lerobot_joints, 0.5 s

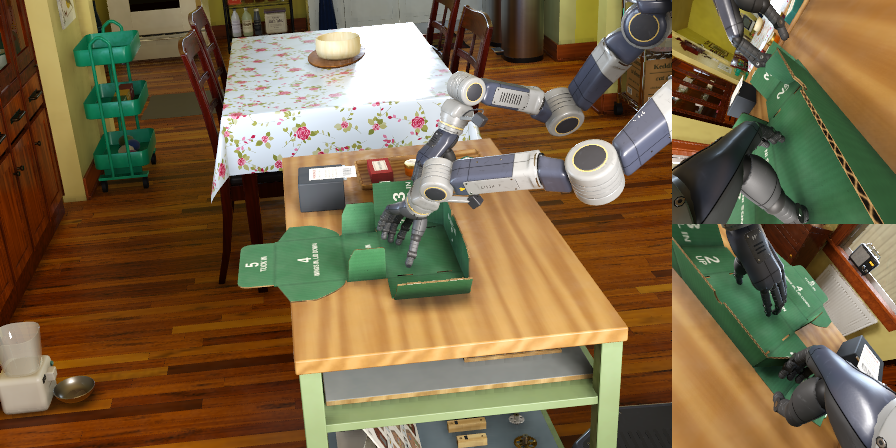R joints 30 43 -52 83 32 -84 6, 550 -155 68, -18 -6 -98, 93 32 -19, 26, tips 17 35 121, 21 73 125, 4 79 125, -12 81 122, -27 83 109. L joints 12 62 -70 38 89 -48 -79, 663 37 16, 31 2 -95, -15 99 -3, 96, tips 15 11 122, 21 -99 126, 4 -106 125, -12 -107 121, -28 -105 102. Torso joints 667. Base. Camera 778 1797 866, 1 -91 -40, -100 2 -7
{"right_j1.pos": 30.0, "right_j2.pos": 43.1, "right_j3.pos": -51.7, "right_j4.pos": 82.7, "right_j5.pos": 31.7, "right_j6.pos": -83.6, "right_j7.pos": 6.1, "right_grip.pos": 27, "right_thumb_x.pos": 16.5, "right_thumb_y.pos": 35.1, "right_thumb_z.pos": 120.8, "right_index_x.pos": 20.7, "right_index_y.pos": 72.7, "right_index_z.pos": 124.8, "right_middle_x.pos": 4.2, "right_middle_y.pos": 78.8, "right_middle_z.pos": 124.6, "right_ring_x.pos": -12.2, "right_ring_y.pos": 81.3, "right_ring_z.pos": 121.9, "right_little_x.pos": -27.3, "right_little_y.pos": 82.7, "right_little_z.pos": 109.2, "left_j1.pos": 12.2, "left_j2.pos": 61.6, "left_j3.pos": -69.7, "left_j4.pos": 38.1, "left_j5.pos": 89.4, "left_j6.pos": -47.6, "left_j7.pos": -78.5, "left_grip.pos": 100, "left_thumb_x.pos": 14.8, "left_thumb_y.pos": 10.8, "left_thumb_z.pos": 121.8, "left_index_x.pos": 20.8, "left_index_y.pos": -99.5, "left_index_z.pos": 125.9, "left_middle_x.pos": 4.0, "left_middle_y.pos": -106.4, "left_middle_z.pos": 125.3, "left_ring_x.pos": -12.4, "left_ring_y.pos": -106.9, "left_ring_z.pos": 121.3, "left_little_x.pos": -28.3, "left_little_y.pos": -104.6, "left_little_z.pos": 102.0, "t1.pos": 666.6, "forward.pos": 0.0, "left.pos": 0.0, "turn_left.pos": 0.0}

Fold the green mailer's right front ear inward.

{"right_j1.pos": 18.9, "right_j2.pos": 47.6, "right_j3.pos": -52.5, "right_j4.pos": 77.9, "right_j5.pos": 29.6, "right_j6.pos": -85.7, "right_j7.pos": 20.1, "right_grip.pos": 56, "right_thumb_x.pos": 15.3, "right_thumb_y.pos": 13.1, "right_thumb_z.pos": 124.6, "right_index_x.pos": 21.0, "right_index_y.pos": 82.6, "right_index_z.pos": 125.7, "right_middle_x.pos": 4.2, "right_middle_y.pos": 79.9, "right_middle_z.pos": 125.8, "right_ring_x.pos": -12.2, "right_ring_y.pos": 81.3, "right_ring_z.pos": 121.9, "right_little_x.pos": -27.5, "right_little_y.pos": 83.1, "right_little_z.pos": 109.2, "left_j1.pos": 11.2, "left_j2.pos": 61.4, "left_j3.pos": -69.9, "left_j4.pos": 36.2, "left_j5.pos": 89.3, "left_j6.pos": -47.6, "left_j7.pos": -79.2, "left_grip.pos": 88, "left_thumb_x.pos": 15.1, "left_thumb_y.pos": 8.0, "left_thumb_z.pos": 122.2, "left_index_x.pos": 22.9, "left_index_y.pos": -93.4, "left_index_z.pos": 127.4, "left_middle_x.pos": 3.8, "left_middle_y.pos": -105.7, "left_middle_z.pos": 125.1, "left_ring_x.pos": -12.3, "left_ring_y.pos": -106.1, "left_ring_z.pos": 121.9, "left_little_x.pos": -28.2, "left_little_y.pos": -104.9, "left_little_z.pos": 102.5, "t1.pos": 665.3, "forward.pos": 0.0, "left.pos": 0.2, "turn_left.pos": 0.0}
